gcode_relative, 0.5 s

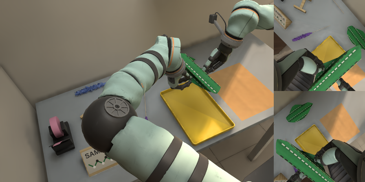R 499 -31 1009, 5 85 -52, -3 -52 -85, 0, tips 13 36 104, 17 43 106, 7 44 105. L 500 37 1009, -4 -85 -52, -3 -52 86, 0, tips 13 -36 104, 18 -43 106, 3 -44 105. Base. Camera 139 402 1569, 57 -27 -77, -51 -85 -8

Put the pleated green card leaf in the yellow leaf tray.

T1 G91 G1 X-5.2 Y2.8 Z-26.4 A-18.5 B1.0 C-0.8 S0.0
T1 M100 (thumb) 0.9 -0.3 -0.1
T1 M100 (middle) 0.0 -0.6 -1.6
T2 G91 G1 X-4.3 Y-7.4 Z-27.2 A18.8 B-0.8 C-1.1 S0.0
